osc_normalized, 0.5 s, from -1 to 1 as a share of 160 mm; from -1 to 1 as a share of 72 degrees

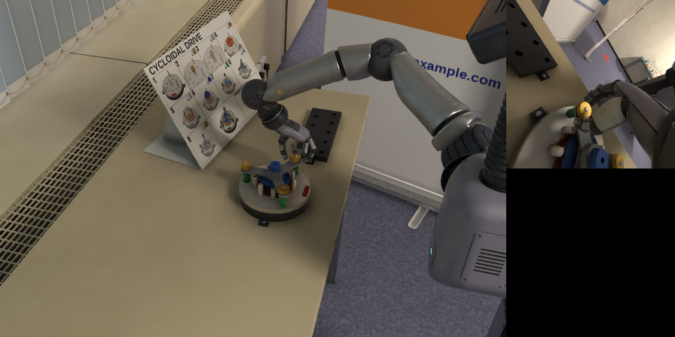R 448 -312 92, 0 1 -100, -98 -21 0, 34, tips 13 16 104, 20 63 105, 5 63 105, -8 34 55. Base. Camera 233 772 903, 23 -76 -61, -96 -29 0

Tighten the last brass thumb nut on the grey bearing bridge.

[-0.001, -0.007, 0.002, -0.001, -0.002, 0.808, 0.14, 0.000, 0.000, 0.000, 0.000, 0.000, 0.000, 0.000, 0.000, 0.000, 0.000, -0.001, 0.006, 0.000, 0.000, 0.000]
